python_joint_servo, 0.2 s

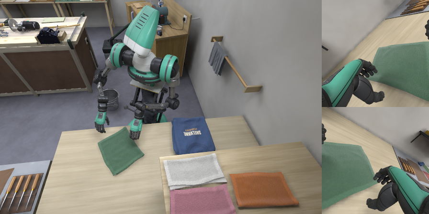R joints 29 37 -39 115 25 -73 39, 492 -112 110, 4 8 -100, 98 17 5, 56, tips 14 11 124, 21 82 126, 4 82 125, -12 83 122, -27 85 110. L joints 10 12 -25 123 -8 -89 38, 455 107 112, 7 -7 -100, -98 -18 -6, 56, tips 15 -11 124, 21 -82 126, 4 -82 126, -13 -83 121, -27 -84 110. Torso joints 291. Base. Camera 933 494 1126, -60 -23 -77, -38 92 2
right.servo_j([0.508, 0.643, -0.672, 2.011, 0.429, -1.282, 0.684])
right.gripper.move(0.056)
right.move_thumb(0.014, 0.011, 0.124)
right.move_index(0.021, 0.082, 0.126)
right.move_middle(0.004, 0.082, 0.125)
right.move_ring(-0.012, 0.083, 0.122)
right.move_little(-0.027, 0.085, 0.110)
left.servo_j([0.181, 0.209, -0.441, 2.148, -0.132, -1.546, 0.669])
left.gripper.move(0.056)
left.move_thumb(0.015, -0.011, 0.124)
left.move_index(0.021, -0.082, 0.126)
left.move_middle(0.004, -0.082, 0.126)
left.move_ring(-0.013, -0.083, 0.121)
left.move_little(-0.027, -0.084, 0.110)
torso.move(0.291)
base.move(0.000, 0.000, 0.000)

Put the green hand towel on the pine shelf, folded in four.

right.servo_j([0.510, 0.642, -0.673, 2.006, 0.430, -1.280, 0.682])
right.move_thumb(0.015, 0.011, 0.124)
right.move_little(-0.027, 0.084, 0.110)
left.servo_j([0.184, 0.208, -0.440, 2.144, -0.131, -1.546, 0.668])
left.move_ring(-0.013, -0.083, 0.122)
base.move(0.016, -0.055, 0.110)
